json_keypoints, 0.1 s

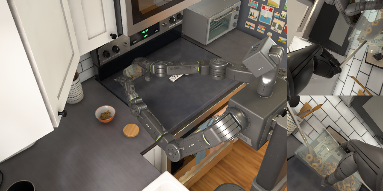R 756 112 188, 57 0 -82, 82 7 57, 76, tips 13 -6 104, 17 84 105, 3 82 107, -11 83 103, -23 89 85. L 721 267 225, 99 16 -1, -9 48 -87, 0, tips 13 -32 104, 18 -43 106, 3 -43 105, -11 -41 102, -23 -40 92. Camera -360 982 1293, 57 -46 -68, -66 -75 -4
{"right": {"points": [687.7, 112.9, 286.8, 717.0, 108.9, 161.0, 795.6, 115.7, 215.6], "thumb": [13.0, -5.8, 104.2], "index": [17.0, 83.8, 105.0], "middle": [2.6, 81.8, 106.6], "ring": [-10.9, 82.7, 103.2], "little": [-23.2, 89.1, 84.7]}, "left": {"points": [602.1, 247.0, 226.7, 719.6, 271.3, 216.5, 721.4, 261.7, 233.9], "thumb": [13.0, -32.5, 104.1], "index": [18.1, -43.1, 105.8], "middle": [3.5, -43.2, 105.2], "ring": [-11.1, -41.0, 101.9], "little": [-23.0, -39.5, 92.0]}}

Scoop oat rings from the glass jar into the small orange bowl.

{"right": {"points": [687.4, 113.3, 287.4, 722.9, 109.8, 165.9, 789.0, 115.6, 211.9], "thumb": [14.6, 44.0, 100.1], "index": [16.8, 57.5, 106.9], "middle": [3.3, 57.6, 102.7], "ring": [-10.5, 80.3, 103.5]}, "left": {"points": [605.8, 220.4, 218.8, 723.6, 243.4, 208.1, 725.3, 234.2, 225.8], "thumb": [15.8, -57.5, 92.0], "index": [15.5, -23.4, 96.1], "middle": [3.6, -41.2, 104.4], "ring": [-9.4, -35.2, 98.6]}}
